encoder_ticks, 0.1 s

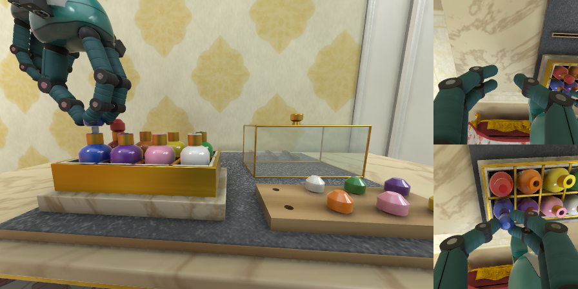R joints 150 9 -84 71 -62 90 1, 369 198 933, 0 -9 -100, 1 -100 9, 10, tips 0 -15 144, 12 13 146, -12 10 145. L joints 145 98 -90 99 -67 106 -56, 465 373 1021, 1 -1 -100, 0 -100 1, 22, tips 0 20 145, 12 -19 146, -12 -19 147. Torso joints 338. Base. Head 5 8. Camera 182 8 918, 99 9 -14, 9 -100 0
3752,2153,1088,2856,1344,3074,2061,10,0,-15,144,12,13,146,-12,10,145,3697,3159,1029,3180,1282,3256,1412,22,0,20,145,12,-19,146,-12,-19,147,338,0,0,2048,2105,2139

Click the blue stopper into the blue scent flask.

3748,2154,1086,2864,1340,3067,2066,0,0,12,128,12,-14,132,-12,-13,133,3697,3159,1029,3179,1282,3256,1412,22,0,19,145,12,-20,146,-12,-19,147,338,0,0,2048,2104,2139
